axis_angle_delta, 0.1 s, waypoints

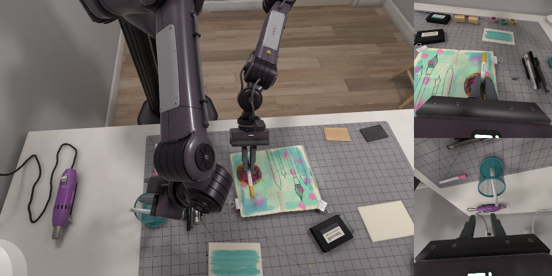R 466 -477 197, -62 -31 -72, 54 -84 -10, 34. L 600 -218 64, 52 -55 -66, -72 -69 0, 10. Camera 656 -494 718, -30 36 -88, 76 65 1

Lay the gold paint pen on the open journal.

right position: 0.0 0.0 0.0; rotation: -0.17 -0.94 0.31 0.4
left position: 2.5 1.2 -1.8; rotation: 0.11 -0.49 0.86 0.3; gripper: 0.0
